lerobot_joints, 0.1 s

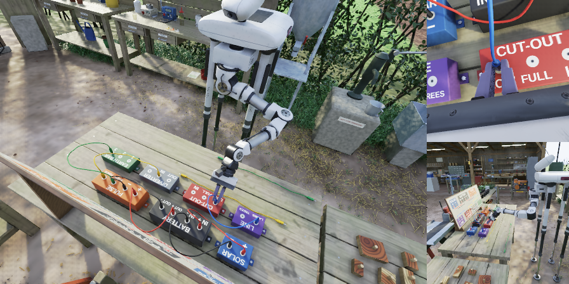R joints -86 80 97 114 -54 -51 -37, 781 210 63, 67 0 -74, -1 -100 0, 12. Torso joints 661. Base. Camera 1208 311 854, -67 -24 -71, -42 90 9
{"j1.pos": -86.2, "j2.pos": 80.0, "j3.pos": 97.5, "j4.pos": 113.6, "j5.pos": -53.9, "j6.pos": -51.3, "j7.pos": -37.0, "grip.pos": 11, "t1.pos": 661.0, "forward.pos": 0.0, "left.pos": 0.0, "turn_left.pos": 0.0}

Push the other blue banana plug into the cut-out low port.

{"j1.pos": -85.8, "j2.pos": 80.4, "j3.pos": 97.4, "j4.pos": 113.2, "j5.pos": -54.4, "j6.pos": -51.6, "j7.pos": -36.6, "grip.pos": 24, "t1.pos": 661.2, "forward.pos": -0.1, "left.pos": 0.1, "turn_left.pos": 0.0}
